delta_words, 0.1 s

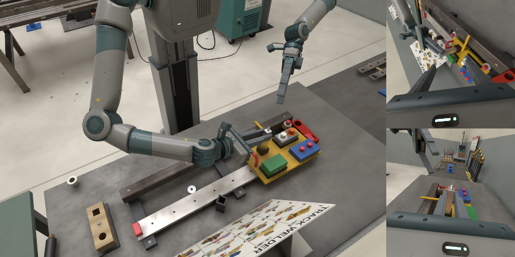R 221 667 538, 85 26 46, 47 1 -88, 20. L 296 617 676, -30 54 -78, 27 84 48, 90. Base. Camera 835, -4 76 65, 100 5 0

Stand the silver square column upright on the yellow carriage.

R down 3 tipaway 0 close 20 L right 0 B500500500
